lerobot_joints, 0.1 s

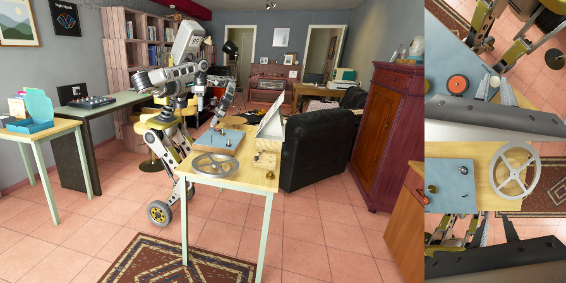R joints 126 70 -101 124 -66 102 37, 321 -271 298, 0 0 -100, 33 -94 0, 31. L joints 81 58 -105 132 -79 67 -77, 215 138 83, -41 -29 -87, -57 82 0, 23. Torso joints 293. Base. Camera 837 -1321 581, -36 85 -37, 92 40 2
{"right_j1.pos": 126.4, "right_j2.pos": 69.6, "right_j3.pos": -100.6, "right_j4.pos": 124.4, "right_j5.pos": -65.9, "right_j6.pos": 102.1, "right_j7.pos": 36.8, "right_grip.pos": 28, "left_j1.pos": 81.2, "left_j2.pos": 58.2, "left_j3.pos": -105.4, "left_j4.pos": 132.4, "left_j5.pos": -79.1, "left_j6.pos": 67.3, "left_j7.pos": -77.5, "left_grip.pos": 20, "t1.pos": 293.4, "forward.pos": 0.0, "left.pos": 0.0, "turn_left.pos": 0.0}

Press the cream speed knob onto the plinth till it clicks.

{"right_j1.pos": 126.4, "right_j2.pos": 69.6, "right_j3.pos": -100.6, "right_j4.pos": 124.4, "right_j5.pos": -65.9, "right_j6.pos": 102.1, "right_j7.pos": 36.8, "right_grip.pos": 28, "left_j1.pos": 80.7, "left_j2.pos": 58.1, "left_j3.pos": -105.7, "left_j4.pos": 132.1, "left_j5.pos": -79.7, "left_j6.pos": 67.0, "left_j7.pos": -77.7, "left_grip.pos": 10, "t1.pos": 293.4, "forward.pos": 0.0, "left.pos": 0.0, "turn_left.pos": 0.0}
